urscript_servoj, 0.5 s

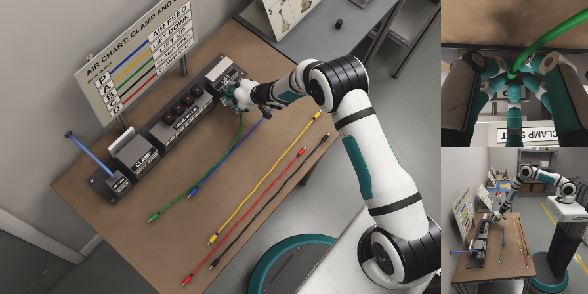R joints 26 69 89 -54 -26 -9, 709 -214 906, 68 7 -73, 53 65 55, 23, tips 0 -20 147, 18 -7 147, 12 15 146, -11 15 147, -18 -6 147. Torso joints 892. Base. Camera 240 367 2264, 25 -28 -93, -75 -66 0
servoj([0.4522, 1.1966, 1.5600, -0.9453, -0.4610, -0.1633])
rq_move(218)
set_thumb([0.000, -0.020, 0.147])
set_index([0.018, -0.007, 0.147])
set_middle([0.012, 0.015, 0.146])
set_ring([-0.011, 0.015, 0.147])
set_little([-0.018, -0.006, 0.147])
set_torso([0.892])
set_base([0.000, 0.000, 0.0000])

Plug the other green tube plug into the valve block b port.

servoj([0.4644, 1.1289, 1.6440, -0.9356, -0.4744, -0.1867])
rq_move(194)
set_thumb([0.000, -0.027, 0.147])
set_index([0.026, -0.009, 0.147])
set_middle([0.016, 0.022, 0.146])
set_ring([-0.016, 0.021, 0.146])
set_little([-0.026, -0.009, 0.147])
